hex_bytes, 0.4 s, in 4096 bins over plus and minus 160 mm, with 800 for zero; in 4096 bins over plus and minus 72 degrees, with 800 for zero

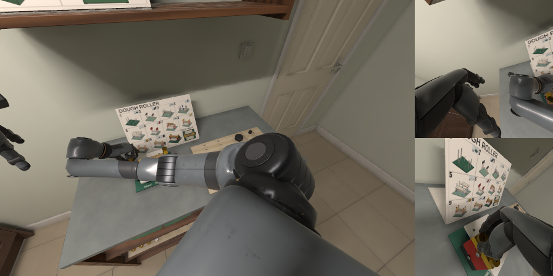R -387 577 399, 0 100 0, 64 0 77, 16, tips 15 31 123, 25 64 124, 6 63 123, -14 42 56. L -476 280 210, 0 100 0, 80 0 -61, 96, tips 17 13 122, 29 -106 123, 6 -107 125, -18 -107 121. Base. Head -53 47. Camera 710, 0 73 68, 100 0 0

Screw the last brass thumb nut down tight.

8008027FE8047FD7E6FAF7DB75F83F80B85C82480083E826800800800800800800800800800000800800800800800800800800800800800800800800800800800
